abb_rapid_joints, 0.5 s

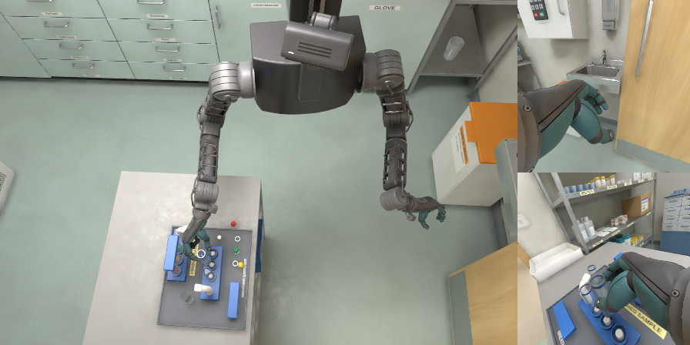R joints -21 15 11 122 -4 -48 87, 491 -388 152, 68 30 -67, 41 -91 1, 24, tips 16 27 124, 23 67 125, 7 67 125, -10 43 56. L joints -10 23 -8 110 -37 -100 133, 414 458 93, 45 38 -81, 45 -88 -16, 41, tips 15 -19 124, 24 -75 125, 6 -75 125, -10 -40 66. Torso joints 511. Camera 848 -164 1570, -42 0 -91, 6 100 -3
T_ROB_R: MoveAbsJ [-20.7,14.7,11.4,121.8,-4.2,-48.5,86.9], vmax, fine, tool0;
T_ROB_R: g_MoveTo 24.3;
T_ROB_R: Set_thumb [15.5,27.3,124.4];
T_ROB_R: Set_index [23.4,66.6,125.5];
T_ROB_R: Set_middle [6.5,66.8,125.3];
T_ROB_R: Set_ring [-9.9,43.0,55.7];
T_ROB_L: MoveAbsJ [-9.9,22.5,-8.3,109.7,-36.5,-100.1,132.9], vmax, fine, tool0;
T_ROB_L: g_MoveTo 41.2;
T_ROB_L: Set_thumb [15.4,-18.6,124.2];
T_ROB_L: Set_index [24.1,-75.0,125.1];
T_ROB_L: Set_middle [6.4,-74.7,125.3];
T_ROB_L: Set_ring [-10.3,-40.3,65.6];
Set_torso [510.6];

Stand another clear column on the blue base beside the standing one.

T_ROB_R: MoveAbsJ [-19.6,12.4,9.1,118.1,-7.3,-45.2,87.1], vmax, fine, tool0;
T_ROB_R: g_MoveTo 9.8;
T_ROB_R: Set_thumb [16.4,38.1,121.9];
T_ROB_R: Set_index [22.8,61.4,124.1];
T_ROB_R: Set_middle [6.3,61.7,123.5];
T_ROB_R: Set_ring [-9.9,43.0,55.6];
T_ROB_L: Set_thumb [15.7,-18.5,124.1];
T_ROB_L: Set_index [24.2,-76.0,124.8];
T_ROB_L: Set_middle [6.5,-74.7,125.3];
T_ROB_L: Set_ring [-10.3,-40.5,65.4];
